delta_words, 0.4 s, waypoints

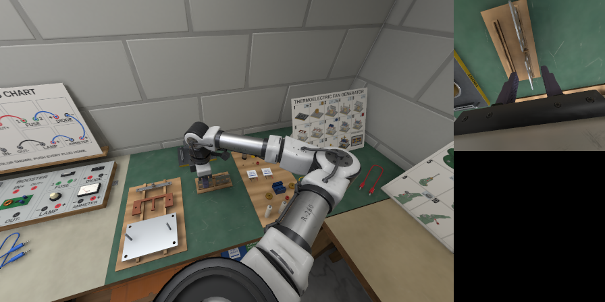R -88 537 400, 0 100 0, 27 0 -96, 43. Base. Camera 591, 0 69 72, 100 0 0

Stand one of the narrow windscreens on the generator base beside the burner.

R down 3 tipaway 0 close 27 B500500500
